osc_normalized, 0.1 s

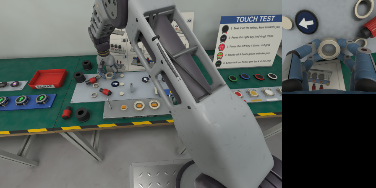R 889 339 18, 1 0 -100, 13 99 0, 36, tips 19 -26 146, 18 26 146, -18 26 146, -18 -26 146. Base. Head -4 51. Camera 298 185 546, 63 -4 -78, -7 -100 0

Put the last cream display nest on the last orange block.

[0.000, 0.000, 0.037, 0.000, 0.000, 0.000, 0.67, 0.000, 0.000, 0.000, 0.000, 0.000, 0.000, 0.000, 0.000, 0.000, 0.000, 0.000, 0.000, 0.000, 0.000, 0.000, 0.000, 0.000]
